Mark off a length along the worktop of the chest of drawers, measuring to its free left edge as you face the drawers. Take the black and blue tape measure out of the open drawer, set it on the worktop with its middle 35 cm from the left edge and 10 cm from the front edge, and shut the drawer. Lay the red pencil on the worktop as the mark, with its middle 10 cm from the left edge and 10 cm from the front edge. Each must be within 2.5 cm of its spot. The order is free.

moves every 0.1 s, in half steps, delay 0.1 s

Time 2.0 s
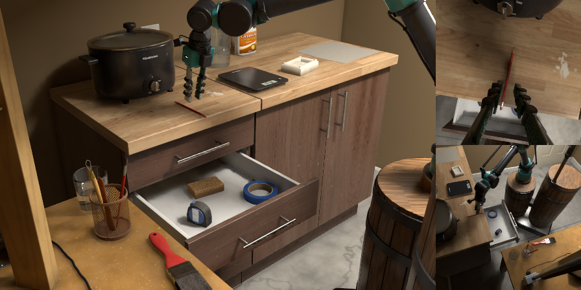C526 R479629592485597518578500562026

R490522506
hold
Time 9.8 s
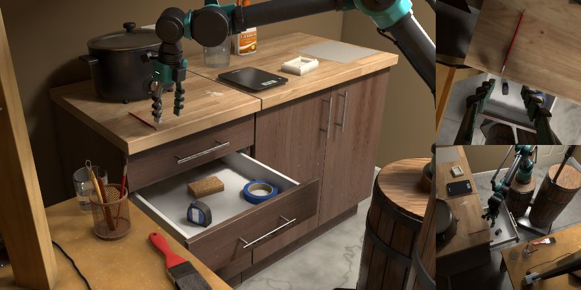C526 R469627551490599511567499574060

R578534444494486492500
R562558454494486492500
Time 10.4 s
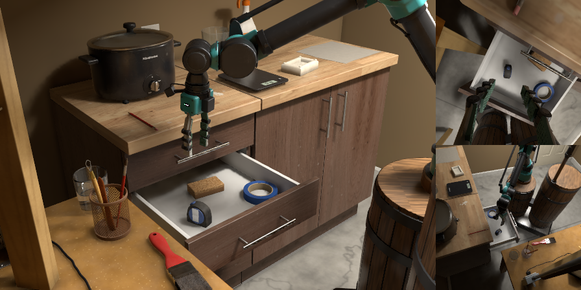C526 R484650540495600504556499583060

R502600498494486492500
R502600500496490494500
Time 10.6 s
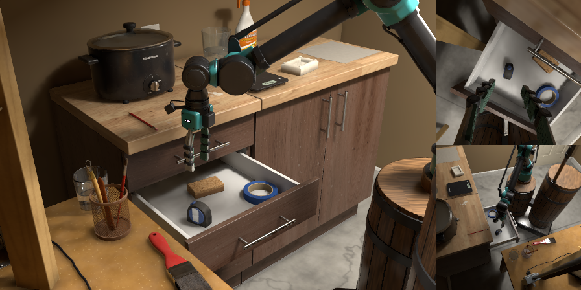C526 R485662540498600502551499586060

R502596500498492496500
R502584500498496498500
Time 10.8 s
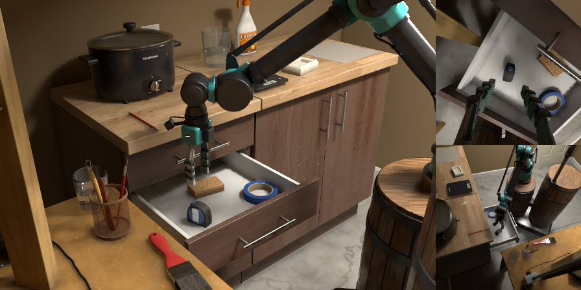C526 R485673540499600501548499588060

R502570500
R502550500
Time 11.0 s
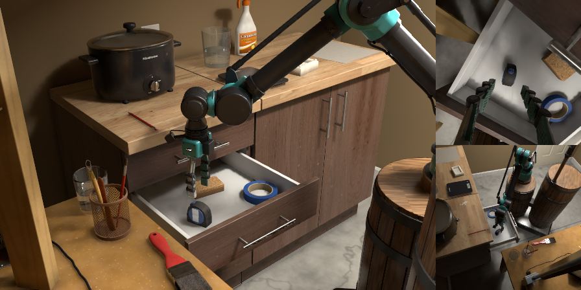C526 R485681540500600501548500588060

R500532500
R502514500
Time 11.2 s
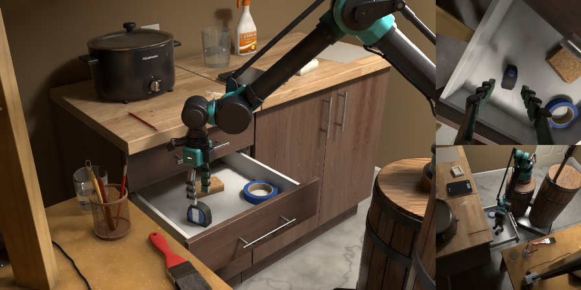C526 R485685540500600501548500588060

hold
hold
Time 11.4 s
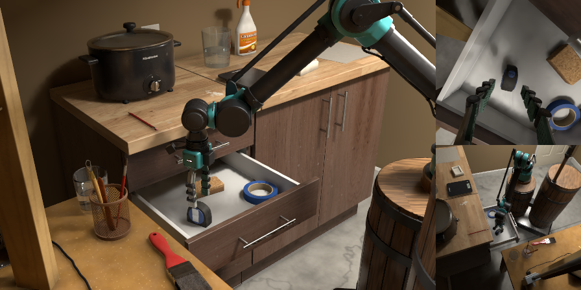C526 R485686540500600501548500588060

hold
R500518502500504500500
R500542504500510500500
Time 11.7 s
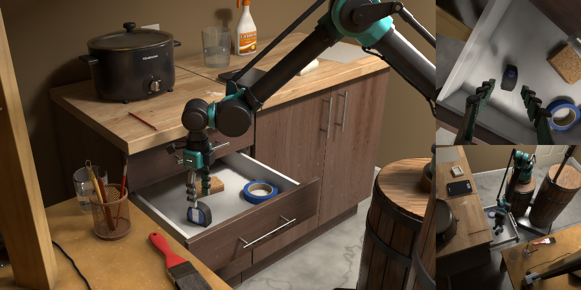C526 R485686540500600501548500588060

R500556504500508500500
R500560502
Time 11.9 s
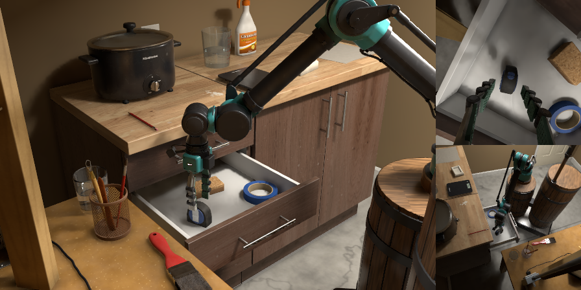C526 R485692541500600500552500586060

R500548502
R502532500
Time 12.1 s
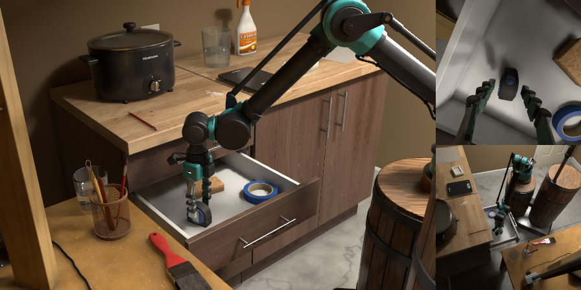C526 R485699541500600500552500585060

R502514500
hold
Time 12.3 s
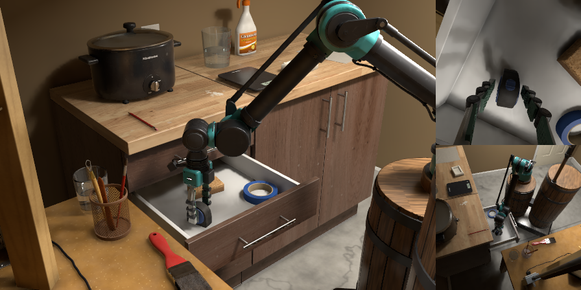C526 R485702541500600500552500585060

hold
R502498498500500500460
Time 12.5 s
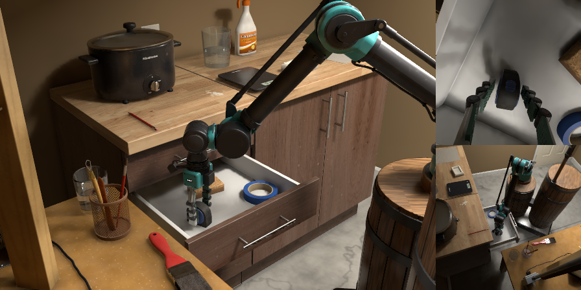C526 R485702541500600500552500585060

R502498498500500500460
R500496498500500500460
R500496500
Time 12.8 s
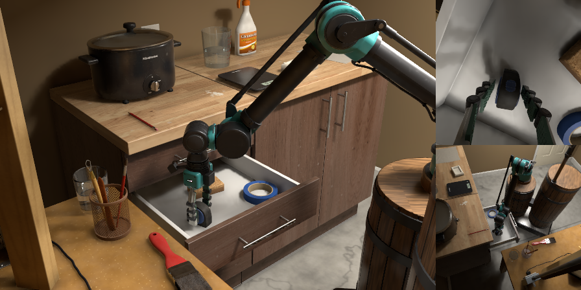C526 R485702541500600500552500585058

R502498500500500500460
R502498500500500500460
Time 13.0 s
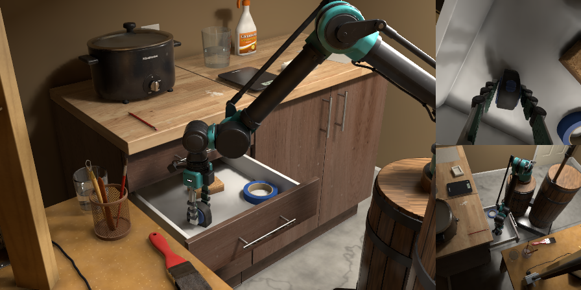C526 R485702541500600500552500585035

R500496500500500500465
hold
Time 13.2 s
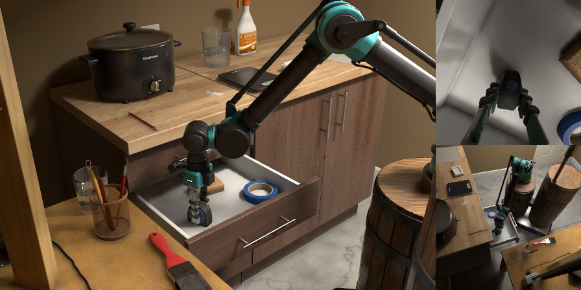C526 R485703541500600500552500585031

hold
hold
